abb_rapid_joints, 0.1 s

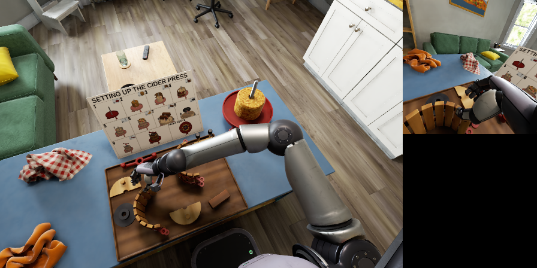R joints 105 6 63 90 90 16 -112, 449 240 166, -32 47 -82, 83 56 0, 32, tips 13 17 104, 18 62 105, 3 62 105, -10 62 102. Torso joints 730. Base. Camera 203 111 850, 46 -18 -87, -37 -93 0
MoveAbsJ [104.5,5.7,62.5,90.2,90.4,16.5,-112.0], vmax, fine, tool0;
g_MoveTo 31.9;
Set_thumb [13.0,17.4,104.3];
Set_index [17.8,61.7,105.4];
Set_middle [3.5,62.1,105.0];
Set_ring [-10.3,62.2,102.0];
Set_torso [730.2];
Set_base [0.0,0.0,0.0];

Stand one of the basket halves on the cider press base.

MoveAbsJ [102.3,3.5,59.7,88.7,83.5,13.4,-105.8], vmax, fine, tool0;
g_MoveTo 31.4;
Set_thumb [13.0,18.1,104.3];
Set_index [17.8,62.3,105.4];
Set_middle [3.5,61.9,105.0];
Set_ring [-10.4,62.1,102.0];
